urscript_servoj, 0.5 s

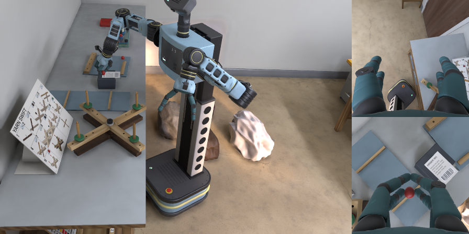R joints 92 82 -100 136 -116 100 37, 364 -362 184, 12 -41 -90, -95 -30 1, 0, tips 19 -6 131, 19 7 131, -19 16 131, -19 -20 131. L joints 135 91 -94 114 -97 110 -23, 402 470 436, 42 24 -88, 73 -67 16, 112, tips 19 66 131, 19 -66 131, -19 -66 131, -19 66 131. Torso joints 753. Base. Camera 1019 1271 1196, -48 -63 -61, -83 56 7
servoj([1.6090, 1.4229, -1.7531, 2.3779, -2.0198, 1.7399, 0.6397]) # right
rq_move(255) # right
set_thumb([0.019, -0.006, 0.131]) # right
set_index([0.019, 0.007, 0.131]) # right
set_middle([-0.019, 0.016, 0.131]) # right
set_ring([-0.019, -0.020, 0.131]) # right
servoj([2.3551, 1.5798, -1.6350, 1.9861, -1.6979, 1.9159, -0.4056]) # left
rq_move(0) # left
set_thumb([0.019, 0.066, 0.131]) # left
set_index([0.019, -0.066, 0.131]) # left
set_middle([-0.019, -0.066, 0.131]) # left
set_ring([-0.019, 0.066, 0.131]) # left
set_torso([0.753])
set_base([0.000, 0.000, 0.0000])

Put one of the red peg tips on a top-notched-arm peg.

servoj([1.7179, 0.9630, -1.7174, 2.1745, -1.8841, 1.7335, 0.5489]) # right
set_thumb([0.019, -0.003, 0.130]) # right
set_index([0.019, 0.004, 0.129]) # right
set_middle([-0.019, 0.010, 0.129]) # right
set_ring([-0.019, -0.014, 0.130]) # right
servoj([2.3689, 1.5810, -1.6469, 1.9864, -1.6967, 1.9173, -0.4064]) # left
set_base([0.000, 0.000, -0.0002])
